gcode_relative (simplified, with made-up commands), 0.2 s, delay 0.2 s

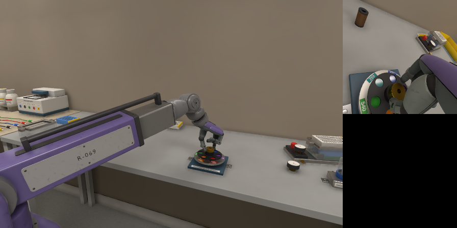R 655 -336 67, 0 1 -100, 70 -72 -1, 9, tips 14 26 121, 15 67 123, 7 32 79, -8 29 71, -16 30 62. Base. Camera -132 -501 431, 88 38 -27, 40 -92 0

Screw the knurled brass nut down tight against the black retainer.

G91 G1 X0.1 Y-0.4 Z-0.1 A0.4 B0.1 C-21.9 S0.0
M100 (middle) 0.1 -0.4 -2.3
M100 (ring) 0.1 0.4 -2.2
M100 (little) -0.5 -0.2 -1.6
